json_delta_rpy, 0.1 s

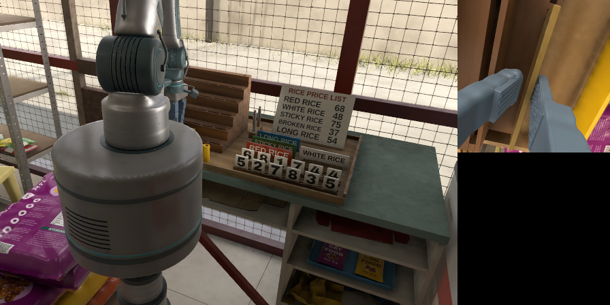R 421 141 70, -1 1 -100, -100 0 1, 14. Base. Camera -620 -513 594, 82 35 -45, 41 -91 5

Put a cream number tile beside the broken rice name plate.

{"arm": {"position": {"x": -0.6, "y": -5.3, "z": 14.7}, "grip": 0.22}}
